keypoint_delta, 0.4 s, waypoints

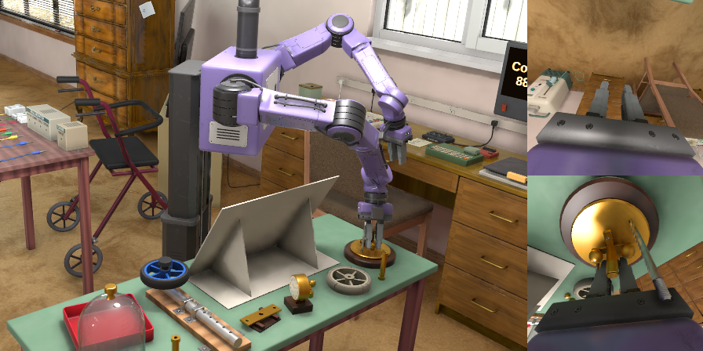R 376 829 1674, 1 95 -32, 100 0 3, 19. L 484 653 1962, 24 95 19, -63 0 77, 26. Base. Camera 884, 2 35 94, 100 -6 0

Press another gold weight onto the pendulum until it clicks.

R501507499489500501509500502 L500501500500499501500500501 B500500500
